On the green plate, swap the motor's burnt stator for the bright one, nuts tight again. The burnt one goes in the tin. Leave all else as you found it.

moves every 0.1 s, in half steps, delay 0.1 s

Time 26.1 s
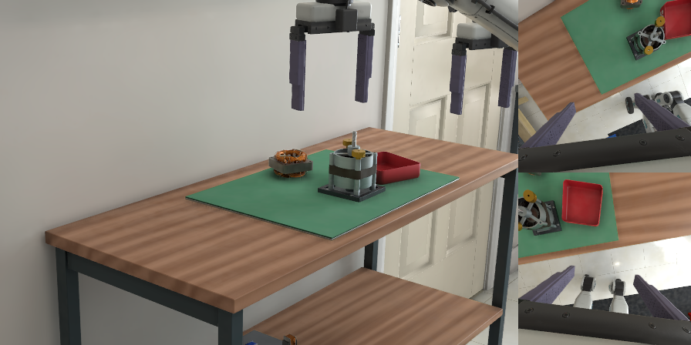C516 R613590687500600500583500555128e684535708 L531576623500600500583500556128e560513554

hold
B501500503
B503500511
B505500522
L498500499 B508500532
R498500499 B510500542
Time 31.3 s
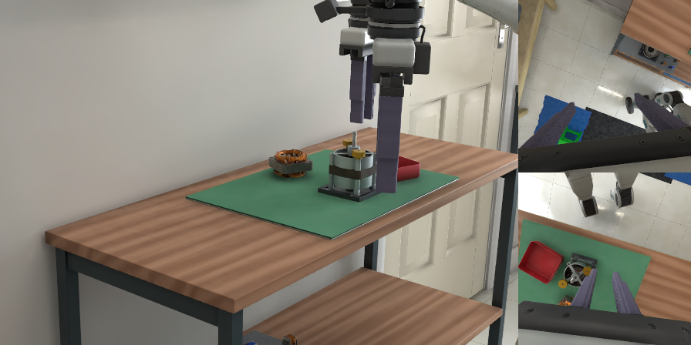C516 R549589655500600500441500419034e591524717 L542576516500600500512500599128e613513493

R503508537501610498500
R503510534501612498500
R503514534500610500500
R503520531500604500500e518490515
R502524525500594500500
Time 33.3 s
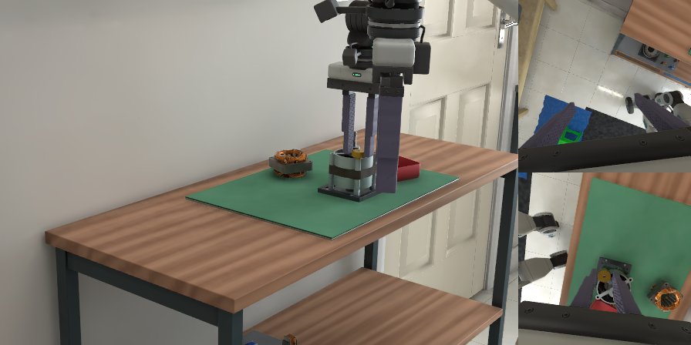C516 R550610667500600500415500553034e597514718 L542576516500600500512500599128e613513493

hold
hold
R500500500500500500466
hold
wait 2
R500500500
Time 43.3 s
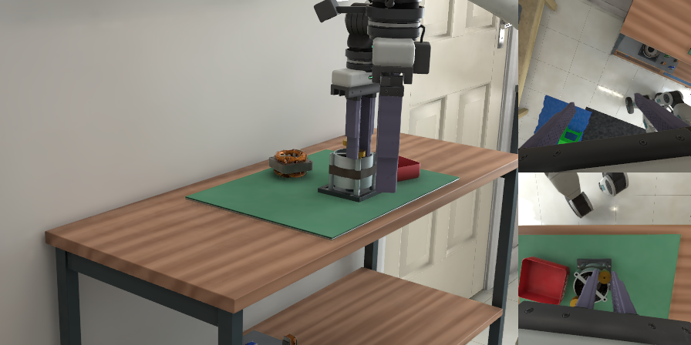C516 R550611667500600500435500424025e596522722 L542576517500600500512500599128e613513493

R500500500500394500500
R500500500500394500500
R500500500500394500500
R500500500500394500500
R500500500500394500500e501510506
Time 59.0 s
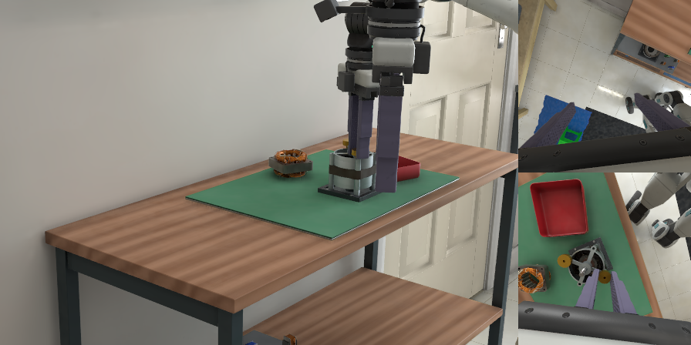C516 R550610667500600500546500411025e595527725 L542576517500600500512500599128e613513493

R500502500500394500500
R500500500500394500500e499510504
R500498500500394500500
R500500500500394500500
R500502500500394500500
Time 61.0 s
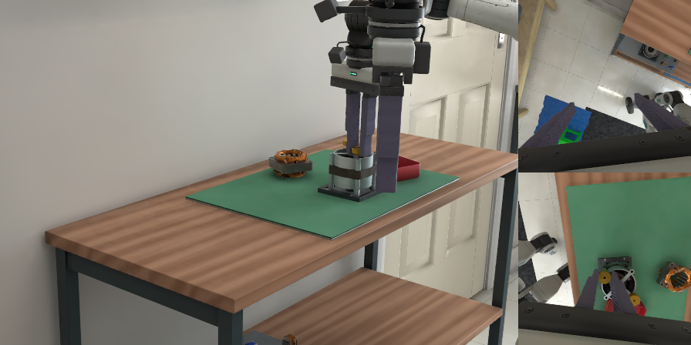C516 R550609667500600500436500577025e595537727 L542576517500600500512500599128e613513493

R498498499500500500500
R498492499
R500484500
R500480500
R500478500500506500500
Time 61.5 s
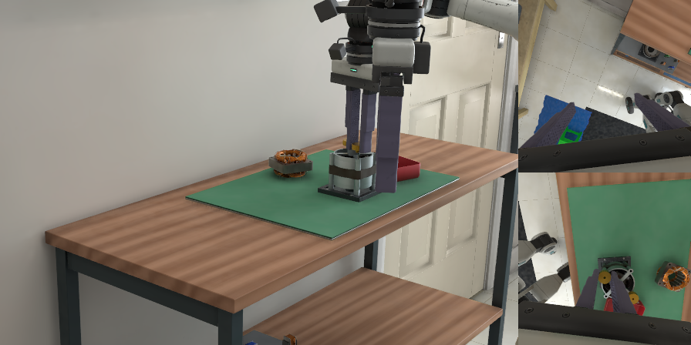C516 R550607667500600500436500577025e595536727 L542576517500600500512500599128e613513493

R499474492500532500500
R497470485500560500500e496474486
R496472476500582500500e493470481
R496480471500596500500e488476477
R494492466500600500500e485482474
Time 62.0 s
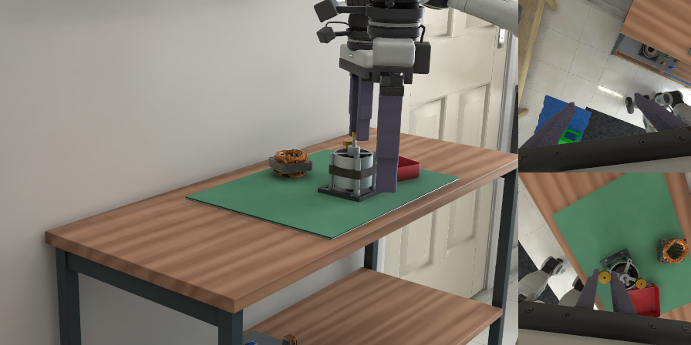C516 R549600663500600500480500598025e594531725 L542576516500600500512500599128e613513493

R494502466500602500500e485484472
R494514466500602500500e485490474
R496526468499602502500e485496477
R496540473499602502500e485502480
R497550479499602502500e485508480
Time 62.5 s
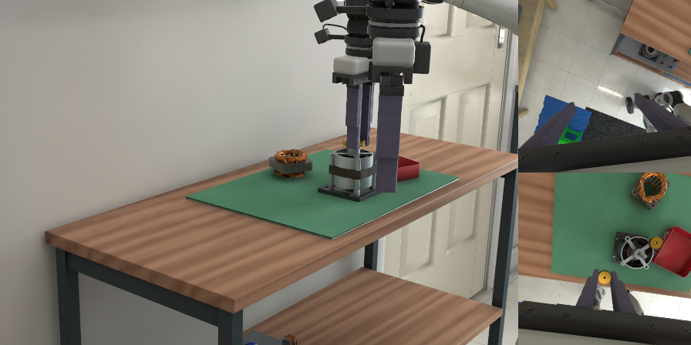C516 R548603654500600500568500573025e589527717 L542576516500600500512500599128e613513493

R497560482498602499500e486512483
R497568485498600499500
R498574490499598502500
R501574493500592503500
R501560496500574500500
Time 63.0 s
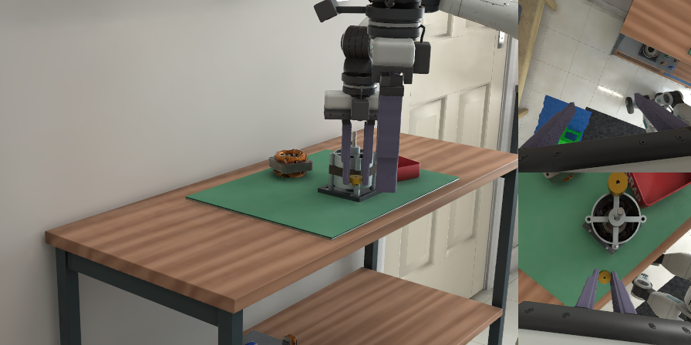C516 R547622651500600500599500488025e585531712 L542576516500600500512500599128e613513493

R500546497500552500500
R500532500500528500500
R500520500
R500508500
hold
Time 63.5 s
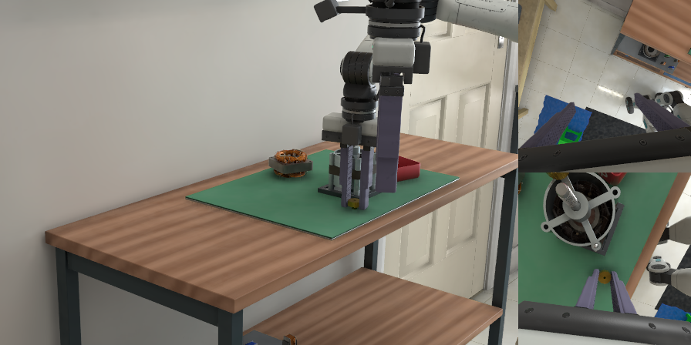C516 R547632650500600500590500457025e583536710 L542576517500600500512500599128e613513493

hold
R500500500500500500510
hold
hold
hold
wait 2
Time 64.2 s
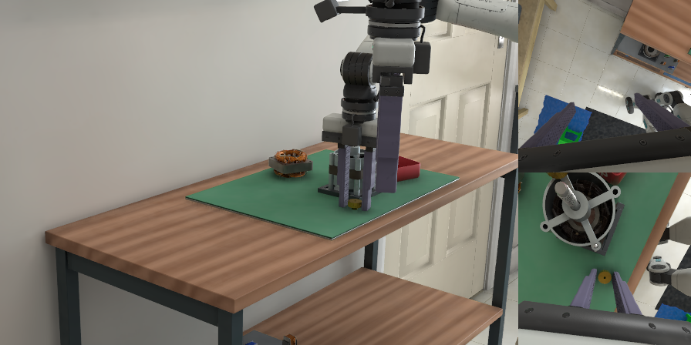C516 R547632650500600500590500457035e583536710 L542576517500600500512500599128e613513493

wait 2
R500478500
R499454502500504500500
R499432504500528500500e515456504
R501418506500552500500
R501406511500570500500
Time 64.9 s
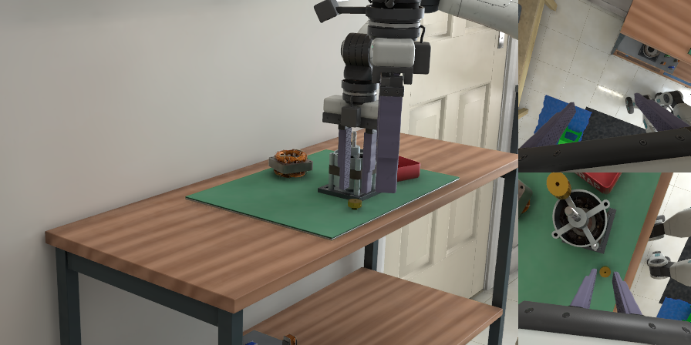C516 R547620651500600500583500445035e585531711 L542576517500600500512500599128e613513493

R500402518500582500500
R500402528501592498500
R499406536501598498500
R501414540500602500500e541446513
R501424545500604500500e541450513
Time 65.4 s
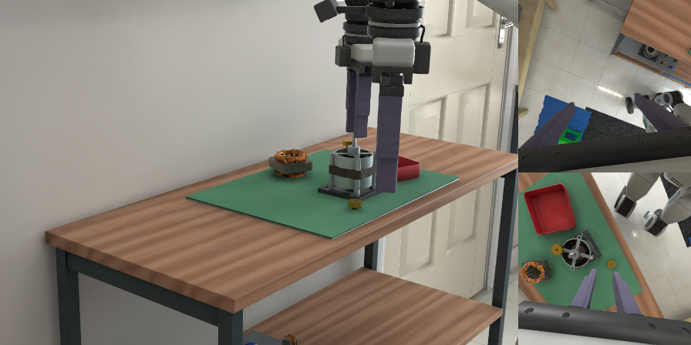C516 R547594657500600500515500401035e593517715 L542576516500600500512500599128e613513493

R500434550501602498500e538460514
R500444552501602498500e538468514
R501456555500602500500e538472514
R500468560500602500500
R501488561501602498500
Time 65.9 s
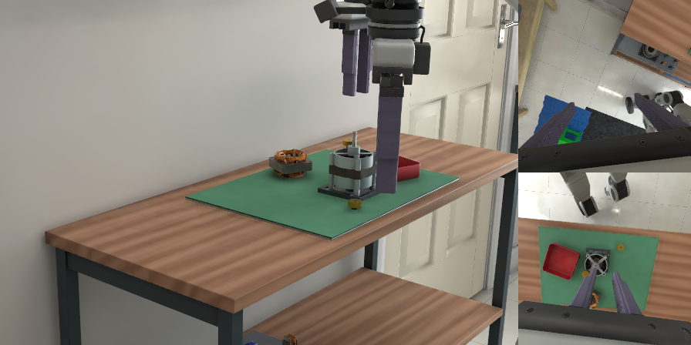C516 R547579672500600499427499431035e604506719 L542576516500600500512500599128e613513493

R500510560501602498500e519508527
R498538556501604498500e509532539
R500564550500602500500e505534535
R502584535500594500500e500526521
R502592523501586498500
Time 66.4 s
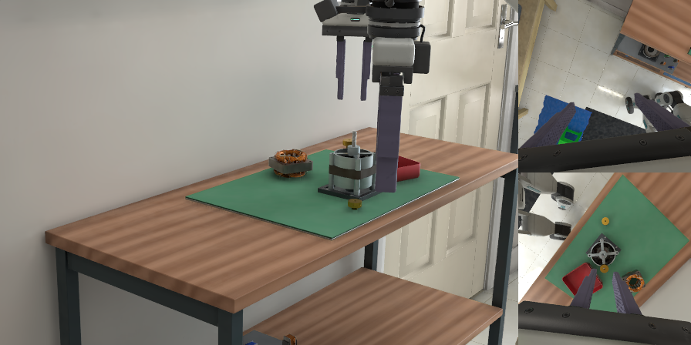C516 R547588686500600499402500520035e609510727 L542576517500600500512500599128e613513493

R500584513503570500500
R501572506502550501500
R499552502500526500500
R500538500500508500500
R500528500
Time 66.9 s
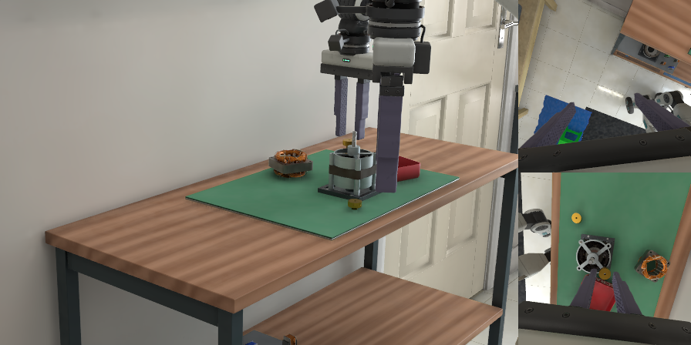C516 R547607689501600500422500563035e606515728 L542576517500600500512500599128e613513493

R501522498e496516507
R500512500
hold
hold
hold
R500498500500500500465
